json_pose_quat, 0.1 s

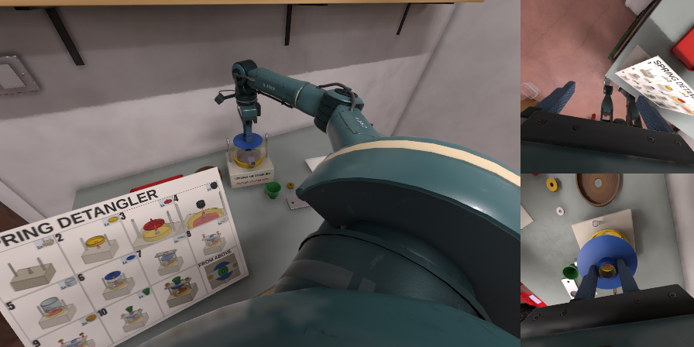R 507 -521 183, 0 1 -100, 79 -61 -1, 35. L 464 230 390, 0 0 -100, 0 -100 0, 110. Base. Head -51 41. Camera 82 -65 551, 47 -58 -66, -78 -63 0
{"right": {"position": [0.507, -0.521, 0.183], "rotation": [0.005, -0.897, -0.441, -0.002], "gripper": 0.035}, "left": {"position": [0.464, 0.230, 0.390], "rotation": [0.000, 1.000, 0.000, 0.000], "gripper": 0.110}, "base": [0.000, 0.000, 0.000], "head": [-0.893, 0.723]}

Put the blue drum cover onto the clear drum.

{"right": {"position": [0.507, -0.522, 0.182], "rotation": [0.002, -0.898, -0.440, -0.003], "gripper": 0.029}, "head": [-0.890, 0.722]}
